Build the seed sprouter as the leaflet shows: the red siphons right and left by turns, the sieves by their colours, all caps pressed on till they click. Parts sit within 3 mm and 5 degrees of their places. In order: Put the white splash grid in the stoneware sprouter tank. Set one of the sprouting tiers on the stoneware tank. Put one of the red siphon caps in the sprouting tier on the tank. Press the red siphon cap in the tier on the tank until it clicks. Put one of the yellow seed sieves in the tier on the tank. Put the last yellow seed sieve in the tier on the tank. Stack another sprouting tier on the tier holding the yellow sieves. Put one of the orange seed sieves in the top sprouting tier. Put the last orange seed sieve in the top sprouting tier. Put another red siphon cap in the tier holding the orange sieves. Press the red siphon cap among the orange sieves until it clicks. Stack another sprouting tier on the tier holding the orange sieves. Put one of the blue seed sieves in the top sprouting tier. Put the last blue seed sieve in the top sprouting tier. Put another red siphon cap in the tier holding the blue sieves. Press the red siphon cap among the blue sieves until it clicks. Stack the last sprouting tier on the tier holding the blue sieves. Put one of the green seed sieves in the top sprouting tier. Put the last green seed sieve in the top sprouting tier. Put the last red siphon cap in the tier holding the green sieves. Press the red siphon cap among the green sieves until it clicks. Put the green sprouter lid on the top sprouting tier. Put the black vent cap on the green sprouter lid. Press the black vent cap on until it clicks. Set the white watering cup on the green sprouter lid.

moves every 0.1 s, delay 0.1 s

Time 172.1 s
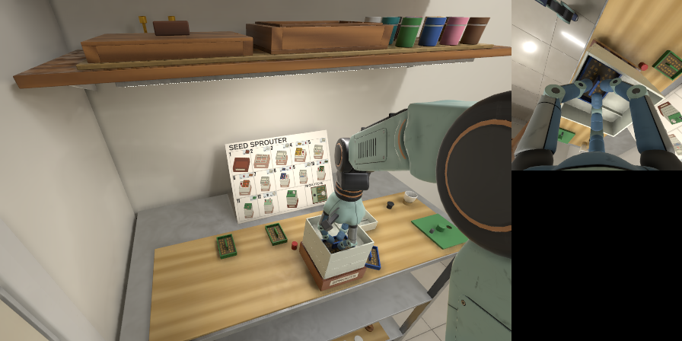C534 R555624351502600494471506596015t500484647i513508646m487508646e549520278 E484534

hold
hold
R500493500
R501486500t500497500i503502501m498501500
R505479501501504500500
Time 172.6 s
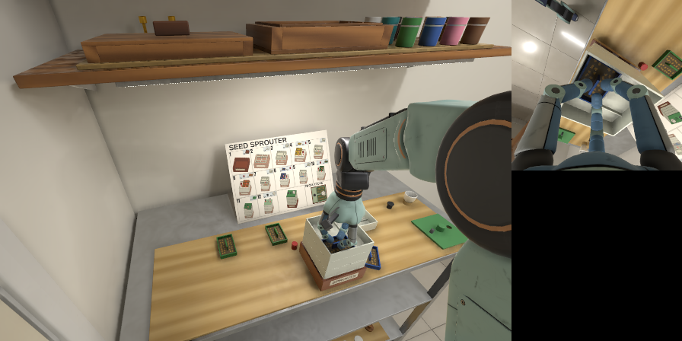C534 R555623351502600494471506596016t500484647i514508646m486508647e549520278 E484534

R512477504501510500500i502501500m498501500
R525482507501520499500
R537489510501529499500
R543494512501534500500
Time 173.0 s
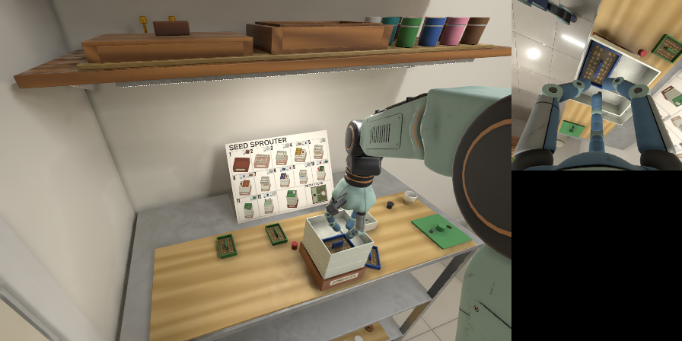C534 R560614353501600496487504599021t500481647i516509647m484509647e550519276 E484534

R542496512501533500500
R543497513502534500500
R542498513502534500500
R539500511501534500500
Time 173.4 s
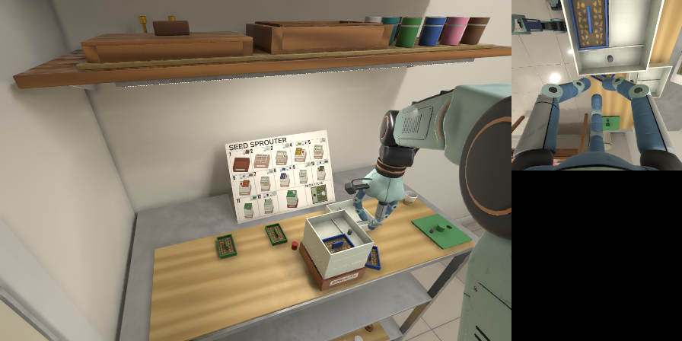C534 R579612358499600497537503593022t500481647i516509646m484509647e556521281 E484534

R535503510500533500500
R528509509501533500500
R521515507501534500500
R512520505501534500500
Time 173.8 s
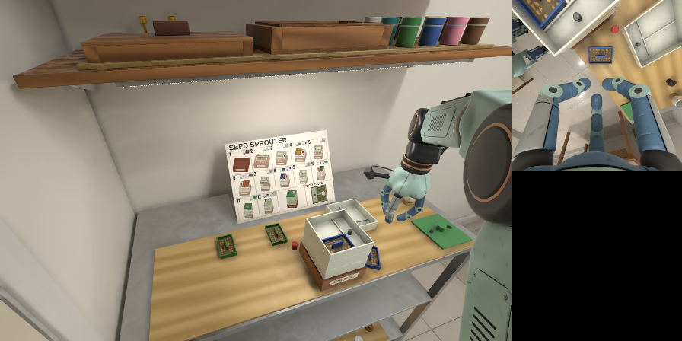C534 R594614363497600499578503563022t500481647i516509646m484509647e562526288 E484534

R505526503500533500500
R497532501500534501500
R491537500500533501500
R488537499500531501500
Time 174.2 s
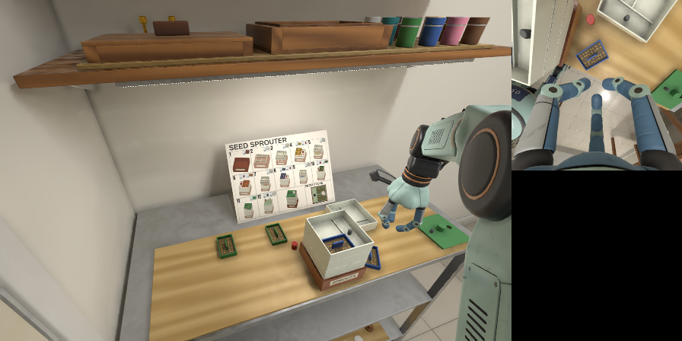C534 R597625365496600500599504516022t500481647i516509646m484509647e565529292 E484534

R488534499500528501500
R491525499500520501500
R495515499501512501500
R498507499501506500500
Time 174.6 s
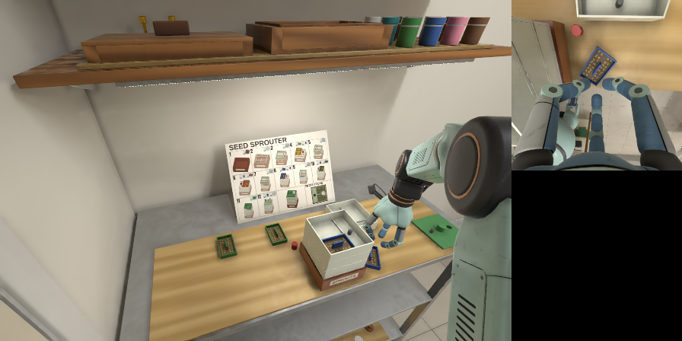C534 R592639364495600501597505476022t500481647i516509646m484509647e565531295 E484534

hold
hold
hold
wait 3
R500505501499500501500
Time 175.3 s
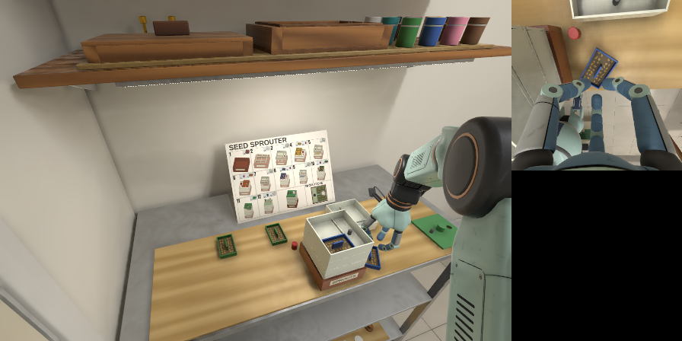C534 R592641364495600502596506471022t500481647i516509646m484509647e565531296 E484534

R501512501
R502521502
R502526501500499500500
R500525500
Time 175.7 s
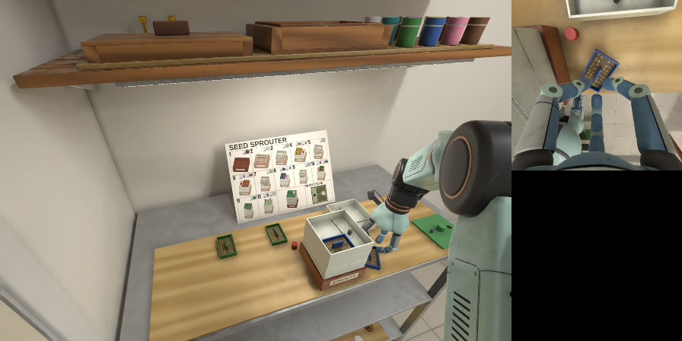C534 R592646365494600501596506471022t500481647i516509646m484509647e566534298 E484534

R500520500
R500515500
R500511500
R500506500
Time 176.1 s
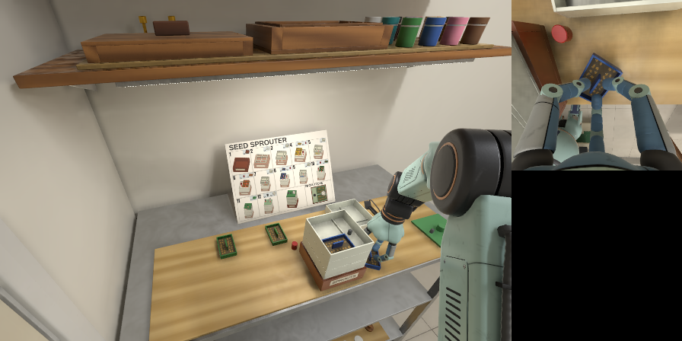C534 R592655365494600501596506472022t500481647i516509646m484509647e568538302 E484534

hold
hold
Rt500506500i496498500m505497500
hold
Rt500506500i496498500m505497500
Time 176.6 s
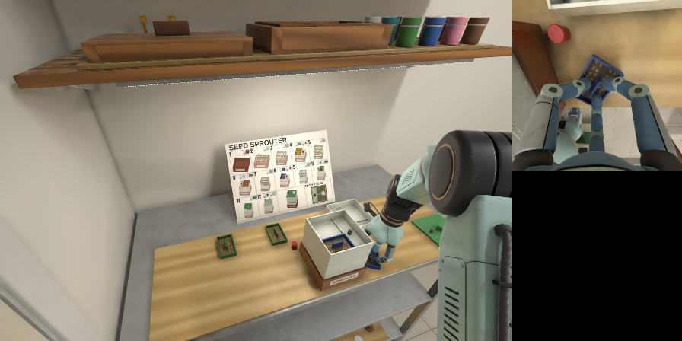C534 R592656365494600501596506472020t500482647i515509646m485509647e568538303 E484534

Rt500505500i496497500m504497500
Rt500502499i498499499m502499499
Rt500505497i494496497m507496496
Rt500509495i490494494m511493493
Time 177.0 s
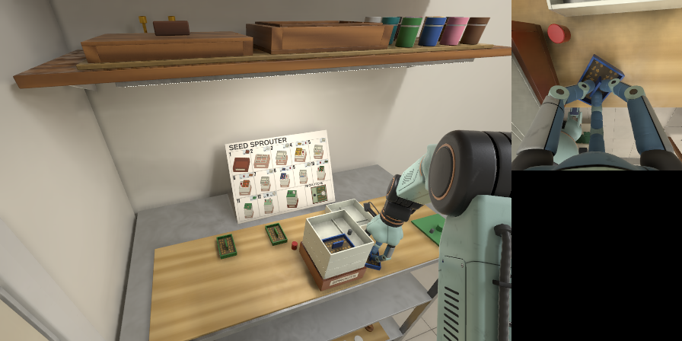C534 R592656365494600501596506472009t500488647i511507647m489506647e568538303 E484534

Rt500511495i488493493m512492493
Ri491494495m509493495
Rt500510495i493494495m508493495
R500499500
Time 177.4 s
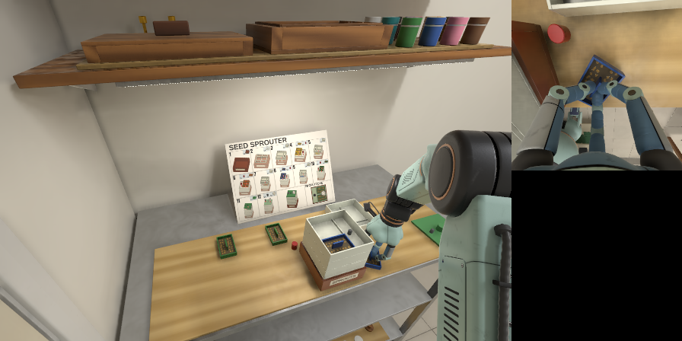C534 R592656365494600501596506472002t500490646i507505644m494505645e568538303 E484534

R500493500i493493495m507492494
R500486500
R500475500
R500468500
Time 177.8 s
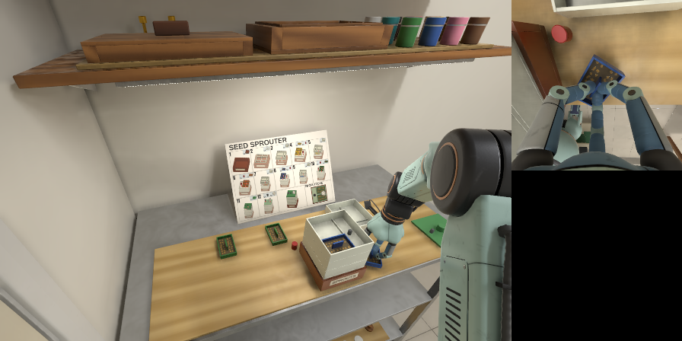C534 R592654365494600501596506472002t500490646i507505644m494505645e568537301 E484534

R500470500i494493495m507492495
R500480500
R500490501
hold
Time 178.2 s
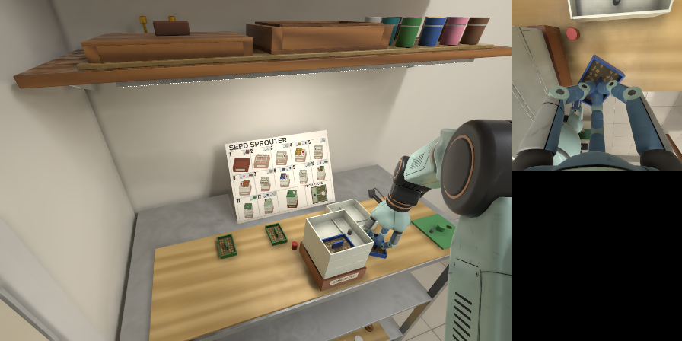C534 R592642365494600502596506472002t500490646i507505644m494505645e566532297 E484534

R500500500t500511494i495492496m506491495
hold
R500499500
R500494500
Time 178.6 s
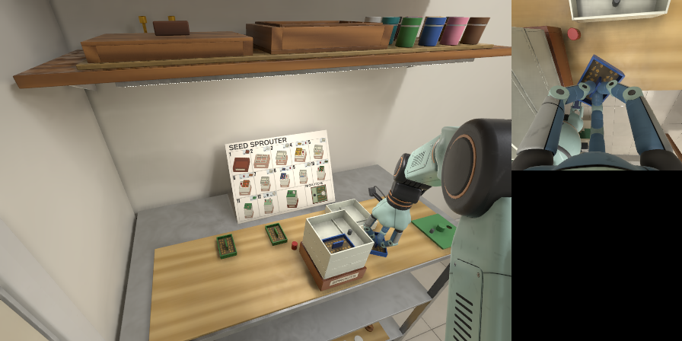C534 R592641365494600501596506472002t500490646i507505644m494505645e566532296 E484534

R500486500
R500474500500501500500
R498463500500502500500
R495455500500503500500i496492496m505491495
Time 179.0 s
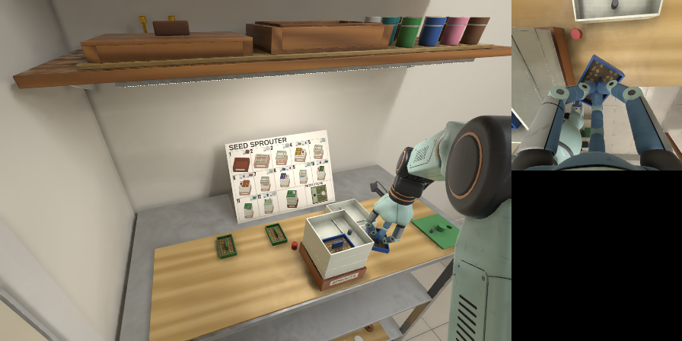C534 R592634365494600502596506472002t500490646i507505645m494505645e565530294 E484534

R490452499500506500500
R479455499500513500500
R469463499500521500500
R459478500500527501500
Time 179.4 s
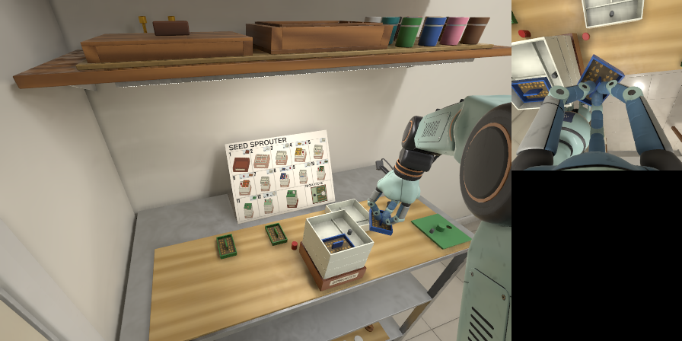C534 R587615365494600503592506461002t500490646i507505645m494505645e560524286 E484534

R453492500501531501500m504490496
R452501499501531501500
R452505499501532501500
R456507499501530501500
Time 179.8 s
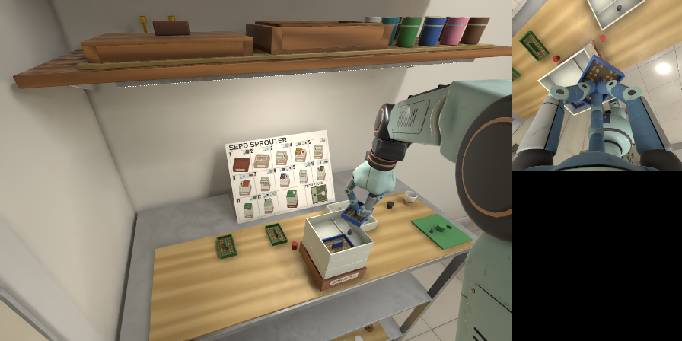C534 R568609364496600506567507426002t500489646i507505645m493504645e553521280 E484534

R462507499501526501500
R473505500500518501500i497492497m504491496
R483503500500511501500
R492502500500506500500
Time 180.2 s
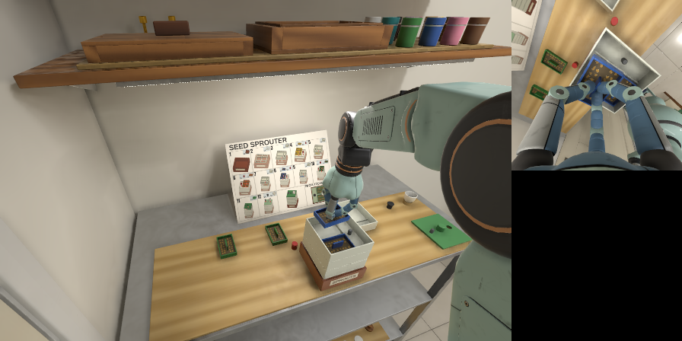C534 R552612364498600508536508407002t500489646i507504645m493504645e549520278 E484534

hold
hold
hold
hold
hold
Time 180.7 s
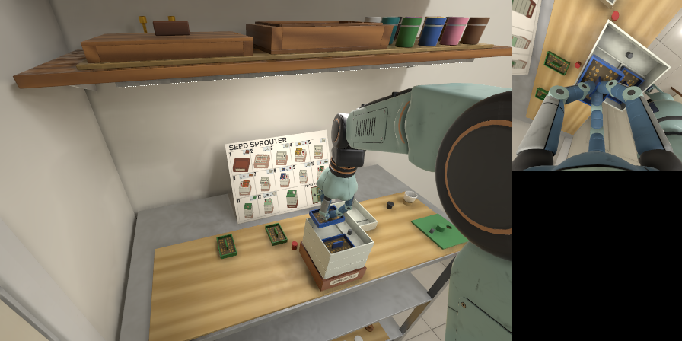C534 R550613364498600508531508405002t500489646i507504645m493504645e548520278 E484534

hold
R501506500499500500500
R502514500498500500500
R502520501
R501523501
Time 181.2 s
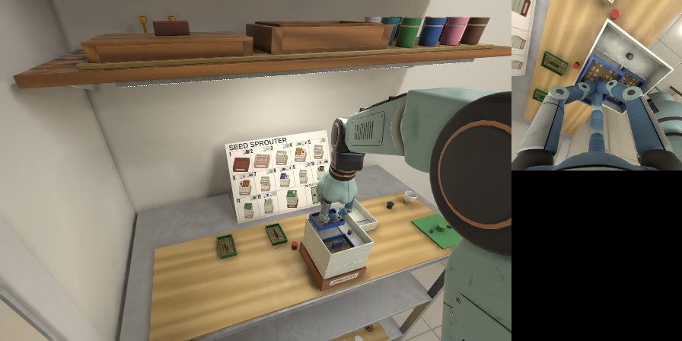C534 R550617364498600506531506405002t500489646i507504645m493504645e548520279 E484534

R500520499
R500515499t500512493i498492497m503491496
R500508500
R501504500500501500500t500510495i498495498m503495498
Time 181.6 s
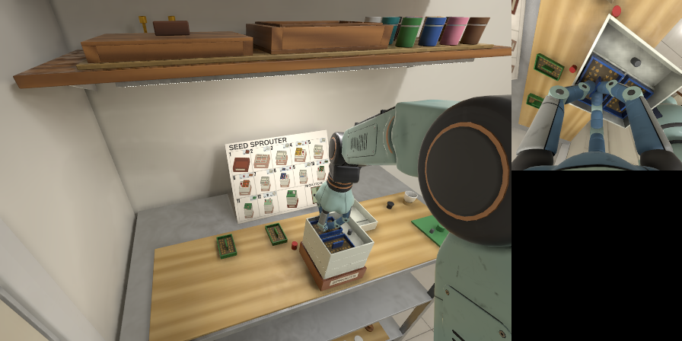C534 R551624364498600506531506405002t500489646i507504645m493504645e549522283 E484534

R501502500t500503498i499498499m501498499
Rt500499500i501501500m499501500
Rt500497500i503501500m497501500
Rt500496500i504502500m496502500
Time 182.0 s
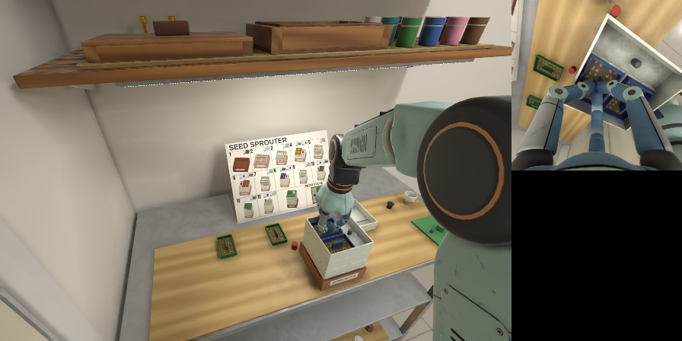C534 R551625364498600506530506405005t500487646i508505645m493505645e549522283 E484534

hold
Rm497502500
Ri502501501m497501501
Ri502501501m497501501
R500500499i503501501m497501501
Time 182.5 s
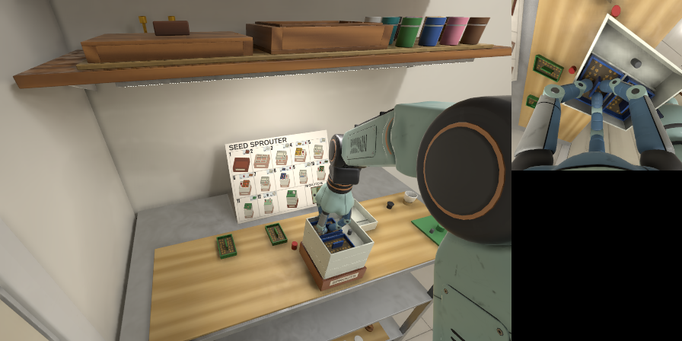C534 R551625364498600506530506405013t500484646i512507645m488507646e549522283 E484534

Ri502501501
R500500499
R501500499
Rt500499500
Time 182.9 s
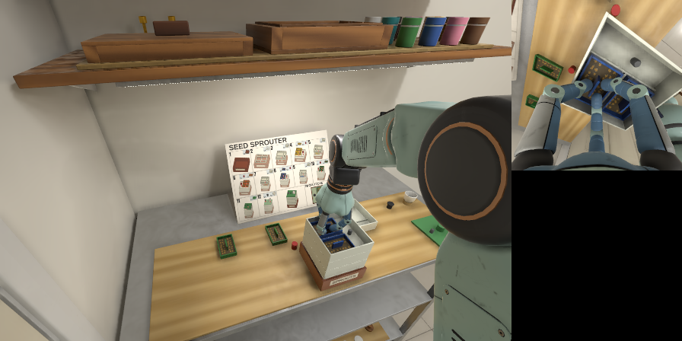C534 R551625364498600506530506405016t500484646i514508646m486508646e549522283 E484534

hold
hold
R500494500
R500487500
R501478500
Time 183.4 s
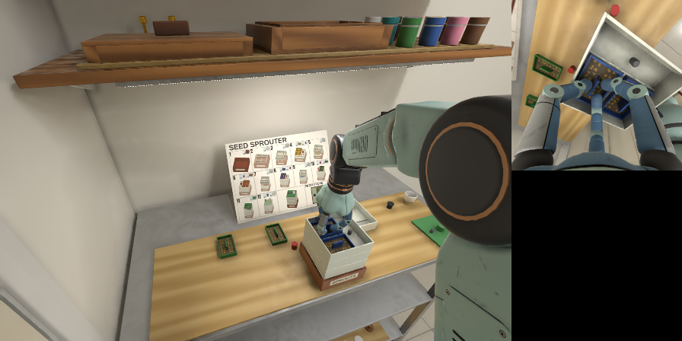C534 R551624364498600506530506405017t500483646i514508646m486508646e549522282 E484534

R504473502499498500500t500494500i506504500m494503500
R518476509498491501500t500493500i507504500m493504500
R534482516497485502500
R544490521497481503500
